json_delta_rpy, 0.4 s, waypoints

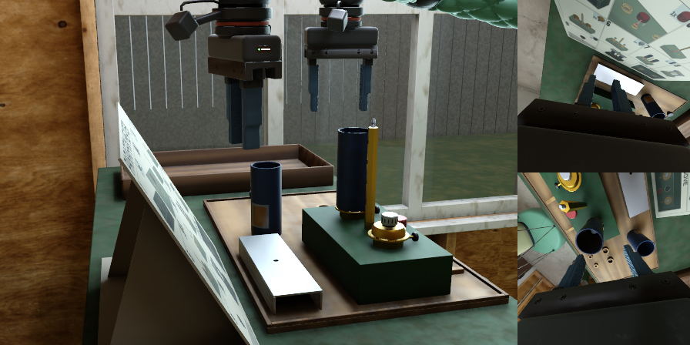R 756 232 257, 0 -1 -100, 97 23 0, 70. L 851 512 252, 0 0 -100, 61 -79 0, 29. Camera 690 1215 388, 19 -95 -24, -98 -20 -1

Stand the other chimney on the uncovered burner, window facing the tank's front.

{"right": {"position": {"x": 72.9, "y": -23.2, "z": -25.3}, "rotation": {"roll": 0.5, "pitch": -0.1, "yaw": -33.0}}, "left": {"position": {"x": 0.8, "y": 0.0, "z": -0.7}}}
